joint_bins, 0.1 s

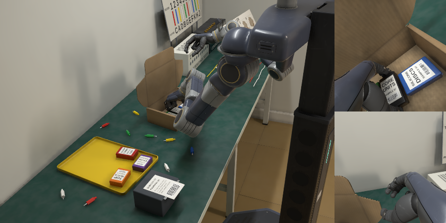R joints 59 41 -45 88 71 -62 15, 589 -257 238, 24 72 -65, 97 -16 18, 32, tips 15 23 125, 24 70 126, 6 70 125, -10 40 66, -22 39 59. L joints 1 38 -62 76 0 -76 63, 518 -41 21, 0 0 -100, -100 -3 0, 77, tips 15 -3 125, 24 -98 127, 6 -92 126, -10 -43 56, -22 -42 51. Torso joints 593. Base. Camera -379 1111 858, 56 -67 -50, -79 -62 -5

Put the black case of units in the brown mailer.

128 128 128 128 128 128 128 84 128 128 128 128 128 128 128 128 128 128 128 128 128 128 128 128 128 128 129 128 127 128 207 128 128 128 128 127 127 128 127 128 128 128 128 128 128 128 128 128 128 128
